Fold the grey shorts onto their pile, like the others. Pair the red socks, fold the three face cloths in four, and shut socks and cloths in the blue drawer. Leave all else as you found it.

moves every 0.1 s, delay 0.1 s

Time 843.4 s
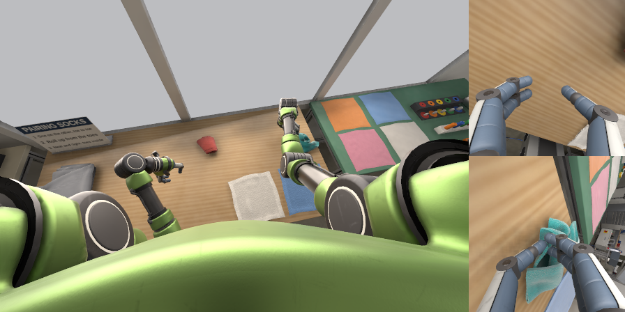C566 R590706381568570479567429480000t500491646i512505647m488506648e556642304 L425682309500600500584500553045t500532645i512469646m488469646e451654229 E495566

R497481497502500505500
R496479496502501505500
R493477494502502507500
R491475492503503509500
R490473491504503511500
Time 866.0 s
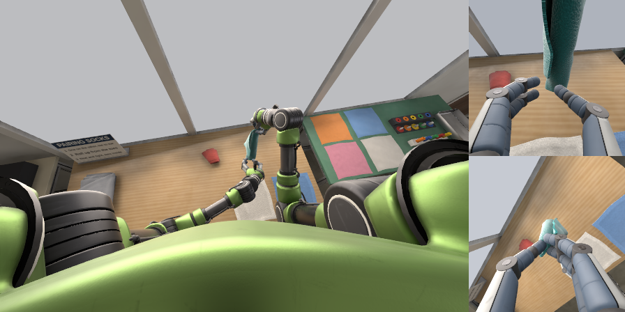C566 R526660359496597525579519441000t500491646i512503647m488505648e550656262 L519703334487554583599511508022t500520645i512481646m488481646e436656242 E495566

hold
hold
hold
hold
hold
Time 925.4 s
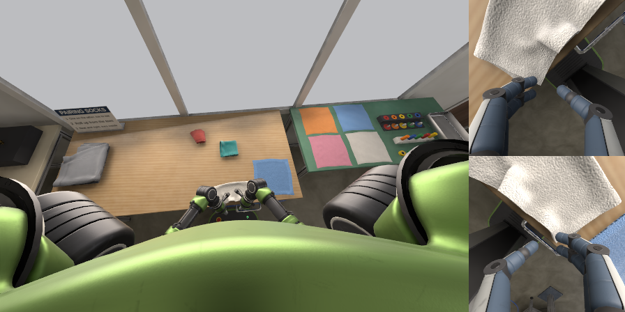C566 R514746287499600506559496580026t500479645i512521646m488521646e565652232 L477746280500600505571504430028t500522644i512478646m488477646e429652221 E495566

R499506509496502500500t500510497i500492498m500492498 L500506511497497500500t500489497i500509498m500508498
R500508508497502499500t500502499i500498499m500498499 L500508510497498500500t500499501i500501501m500501501
R499508508497502499500t500497501i500501501m500501501 L500509509497498500500t500499500i500501500m500501500
R500509508497502499500t500495502 L501509510497498500500t500505502i500497501m500498501
R500508508497502500500 L500508508497498500500
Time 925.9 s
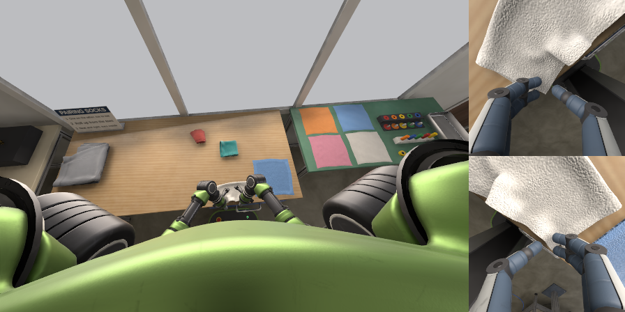C566 R514748290500600501562499579018t500483644i512517646m488517646e562654236 L477748284500600501574501432018t500517644i512483646m488482646e432654226 E495566

R500506506 L500506506m500499501
L500503503
hold
hold
hold
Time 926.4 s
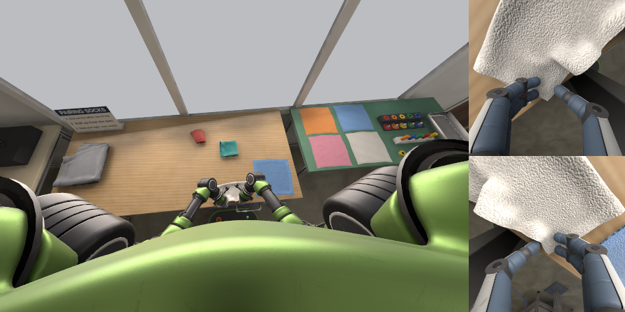C566 R513751292500600498563501578022t500480645i512519647m488519647e559655239 L477751286500600498575499434021t500520645i512482646m488481647e434655229 E495566

hold
hold
R500501499 L500501499
hold
R500501499 L500501499
L500501499
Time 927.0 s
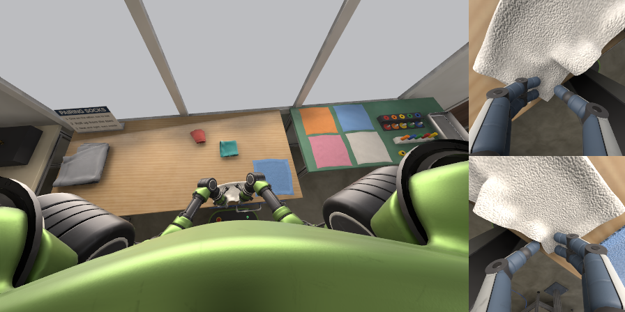C566 R513751292500600498563501577022t500480645i512519647m488519647e559655239 L477751287500600498575499434022t500520645i512482646m488481647e434655229 E495566

R500501500 L500501500
R502501501 L497501500
R504501502 L495501501
R506501502 L492501501
R507500502 L492501501i500499501
R507500502 L491501501
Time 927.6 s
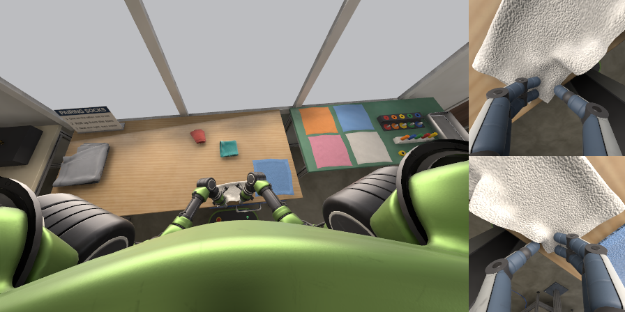C566 R515751293500600498563501577022t500480645i512519647m488519647e559655239 L475751287500600499575499433021t500520645i512482646m488481647e435655229 E495566

R507500502 L491501501
R507501502 L491501501i500498501
R507501502m500501500 L491501501
R506500503 L491500501
R506500503 L492500501
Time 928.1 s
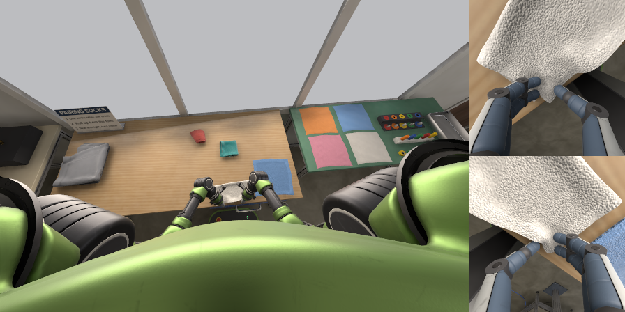C566 R517752294500600498563501578021t500480645i512518646m488518647e558655239 L472752288500600499575499433021t500520645i512482646m488482646e436655228 E495566

Rm500501500 L494500501i500497500
R503500501
Li500496501
Ri500502501
Ri500503501
hold
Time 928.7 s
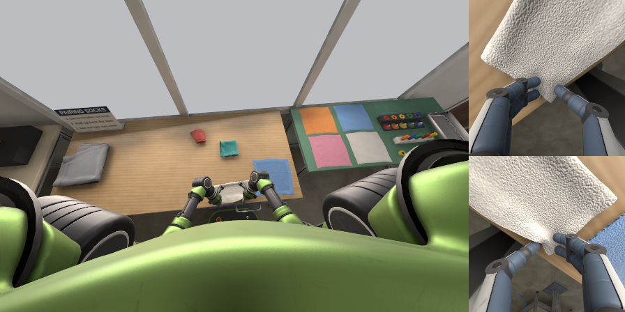C566 R519752295500600499563501578022t500480646i512518647m488519646e558655239 L470752288500600499575499433021t500520645i512481646m488482646e436655228 E495566

Li500497501m500498501
R500497498500502500500t500492500i500512500m500510500 L497494501t500509501i500487501m500489501
R500491495500504500500t500490500i500515500m500514500 L492483502t500510500i500484500m500485500
R500486495500508501500i500515500m500511500 L483477505501500500500i500484500m500486500
R500484498499511501500i500509500m500504500 L474478509502501500500i500493500m500496500
R500485502499513502500i500499500m500499500 L467484512503502500500i500502500m500501500
R500486505499514502500i500496500 L464489515503502501500i500505500m500503500
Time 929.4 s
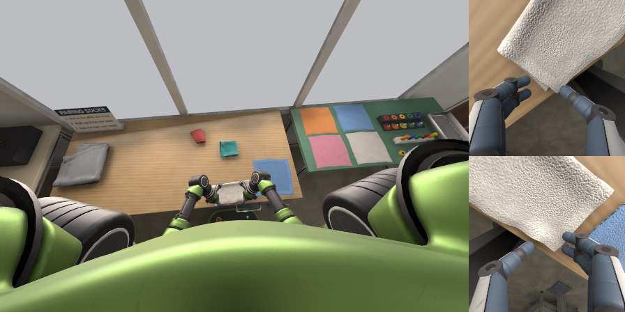C566 R519748293499600498568502573045t500470646i512534647m488531647e559654235 L466746289500600499574499433046t500529645i512466647m488468647e437654225 E495566

R500488508499515502500 L463491516504502501500
R500491509499515502500i500497500 L462492517504502501500
R500495510499516502500 L462492517504503501500
R501498510500515502500 L462492517503503501500i500501500
R501501511500515501500 L462493516503503501500
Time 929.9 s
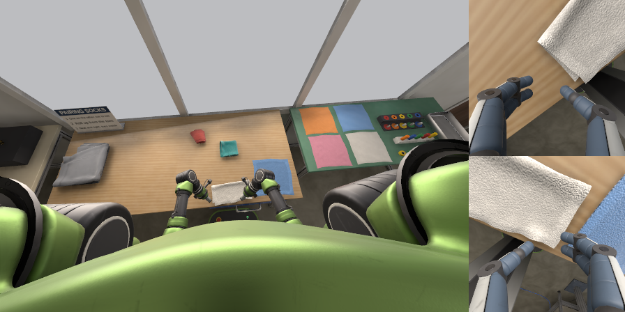C566 R519744297496600497583505555042t500470646i512529647m488529647e557654233 L449742297500600505572503431042t500530645i512470647m488470647e443654227 E495566

R501502511500515501500 L462493516503502501500
R501503512499515502500 L462494516504503501500
R501503512499515502500 L461494515503504502500
R501504512499515502500 L461494515503504502500
R501505511500516502500 L461495515503504502500
